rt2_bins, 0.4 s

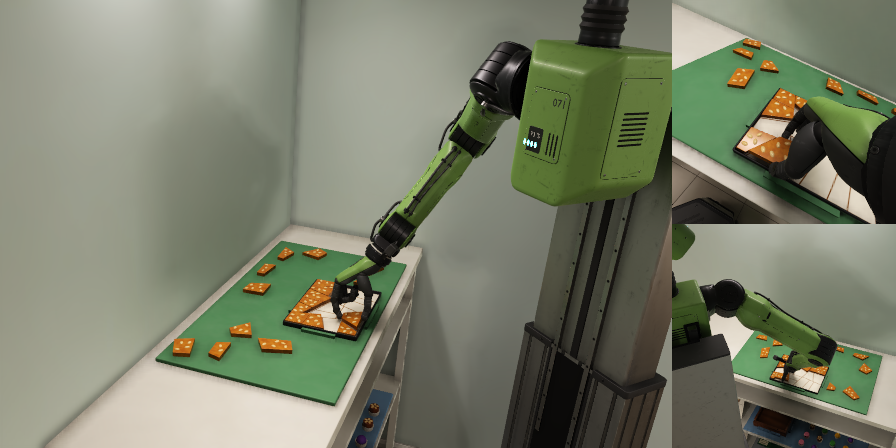R 202 -411 888, 9 30 -95, 77 -63 -13, 28, tips 16 15 124, 15 73 125, 6 44 67, -10 41 60. Base. Camera 891 723 1618, -45 -82 -36, -88 46 7

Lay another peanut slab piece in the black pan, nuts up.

0 128 131 125 128 127 128 220 128 128 128 128 128 128 128 128 128 128 128 128 128 128 128
